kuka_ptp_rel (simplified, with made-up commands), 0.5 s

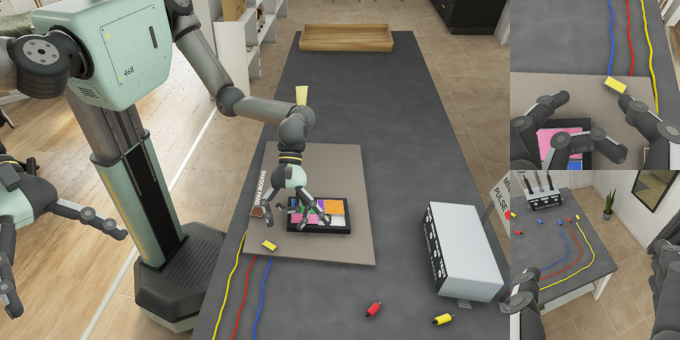R joints 48 125 -49 134 -31 -14 -154, 475 -536 1265, 81 -20 -56, -15 -98 13, 126, tips 0 -75 145, 23 74 147, 0 74 147, -23 74 147. L joints 36 -10 -10 67 -72 -49 106, 622 -144 991, 21 -72 -66, -96 -27 -1, 57, tips 0 37 145, 23 -104 128, 0 -38 147, -23 22 98. Torso joints 846. Base. Camera 839 -632 1634, -39 65 -66, 89 46 -7

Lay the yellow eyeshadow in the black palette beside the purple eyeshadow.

R: PTP_REL {A1 0.07, A2 0.09, A3 -0.09, A4 0.03, A5 0.06, A6 0.05, A7 -0.03}
L: PTP_REL {A1 15.13, A2 -0.53, A3 -0.47, A4 -29.70, A5 -5.84, A6 12.59, A7 -17.95}
L: GRIP(56.2)
